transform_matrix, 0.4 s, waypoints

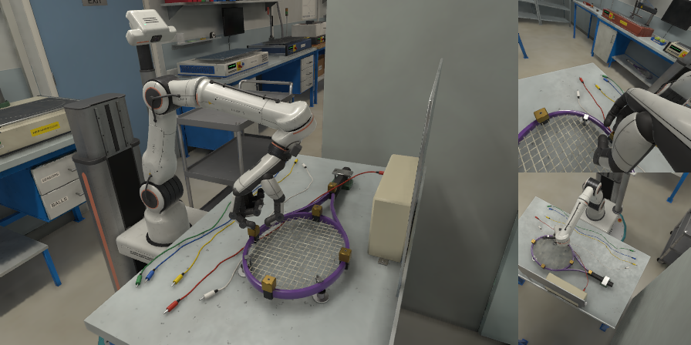R 509 -107 96, 23 -15 -96, -88 -45 -13, 9, tips 24 45 155, 25 89 157, 9 62 105, -14 57 94, -30 56 84. Base. Camera 869 -755 619, -43 79 -44, 89 46 -5
matrix: 0.413 -0.883 0.225 0.509 -0.879 -0.450 -0.154 -0.107 0.237 -0.135 -0.962 0.096; gripper: 0.009; thumb: 0.024 0.045 0.155; index: 0.025 0.089 0.157; middle: 0.009 0.062 0.105; ring: -0.014 0.057 0.094; little: -0.030 0.056 0.084
base: 0.000 0.000 0.000

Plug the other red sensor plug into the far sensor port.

matrix: 0.099 -0.993 0.069 0.437 -0.957 -0.114 -0.268 -0.233 0.274 -0.040 -0.961 0.072; gripper: 0.010; index: 0.025 0.088 0.157; little: -0.030 0.055 0.085
